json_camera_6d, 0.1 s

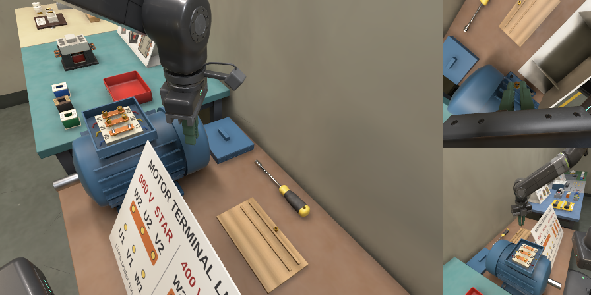R -61 -24 533, -1 71 70, -19 69 -70, 9. Base. Camera 629, 1 -71 -70
{"arm": {"position": [-0.061, -0.024, 0.533], "rotation": [0.981, 0.138, -0.133, -0.192, 0.689, -0.699], "gripper": 0.009}, "base": [0.000, 0.000, 0.000]}

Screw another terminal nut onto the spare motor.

{"arm": {"position": [-0.098, -0.053, 0.523], "rotation": [0.982, -0.128, 0.140, 0.190, 0.691, -0.697], "gripper": 0.000}, "base": [0.000, 0.000, 0.000]}
